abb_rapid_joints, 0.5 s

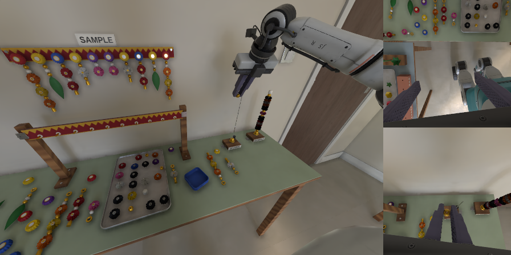R joints 129 64 -105 87 -93 89 -141, 555 -455 332, 47 -15 -87, -32 -95 -1, 16. L joints 1 128 44 116 -35 103 -132, 260 267 378, 0 0 -100, 0 -100 0, 128. Torso joints 303. Head -26 33. Camera 150 -38 512, 75 -36 -55, -43 -90 0
T_ROB_R: MoveAbsJ [129.4,63.7,-104.9,86.6,-92.7,88.5,-141.1], vmax, fine, tool0;
T_ROB_R: g_MoveTo 16.5;
T_ROB_L: MoveAbsJ [1.1,128.5,43.8,115.7,-34.5,103.3,-131.6], vmax, fine, tool0;
T_ROB_L: g_MoveTo 128.0;
Set_torso [302.8];
Set_head [-25.5,33.4];

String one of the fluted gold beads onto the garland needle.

T_ROB_R: MoveAbsJ [127.4,61.8,-104.3,74.8,-93.8,86.8,-149.6], vmax, fine, tool0;
T_ROB_R: g_MoveTo 14.7;
Set_head [-25.4,33.4];
